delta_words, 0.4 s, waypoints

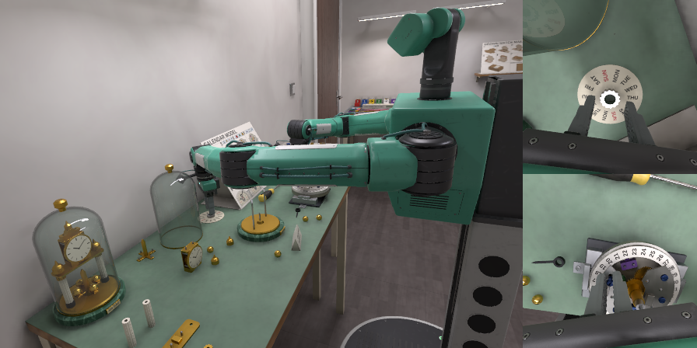R 125 450 1133, 0 100 0, 9 0 100, 10. L -227 497 1036, 0 100 0, -39 0 92, 41. Base. Camera 1383, -2 34 94, 100 7 0

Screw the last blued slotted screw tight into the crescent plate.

R right 1 down 6 away 1 close 10 L right 0 B500500500
